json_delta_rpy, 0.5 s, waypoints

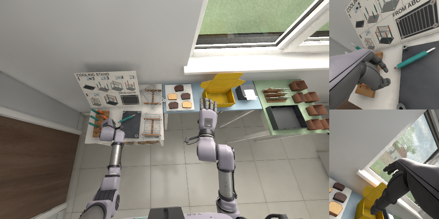R 426 -209 1128, 62 -24 -74, 75 -7 65, 96, tips 15 -12 123, 26 105 124, 5 106 125, -16 106 122, -40 102 103. L 444 357 844, 0 0 -100, -85 -52 0, 8, tips 15 -31 124, 22 -63 126, 5 -44 74, -11 -40 66, -27 -38 60. Base. Head -3 69. Camera 215 -2 1717, 36 -2 -93, -6 -100 0

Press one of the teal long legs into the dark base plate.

{"right": {"position": {"x": 0.8, "y": -1.8, "z": 0.5}}, "left": {"position": {"x": 1.1, "y": -2.4, "z": -0.2}, "thumb": {"thumb_x": 0.1, "thumb_y": 0.2, "thumb_z": 0.0}, "index": {"index_x": -0.1, "index_y": -0.1, "index_z": 0.0}, "middle": {"middle_x": 0.0, "middle_y": 0.0, "middle_z": 0.1}, "ring": {"ring_x": -0.1, "ring_y": 0.0, "ring_z": 0.1}, "little": {"little_x": 0.0, "little_y": 0.0, "little_z": 0.1}}, "base": {"forward": 71.8, "left": -95.9, "turn_left": 4.7}}
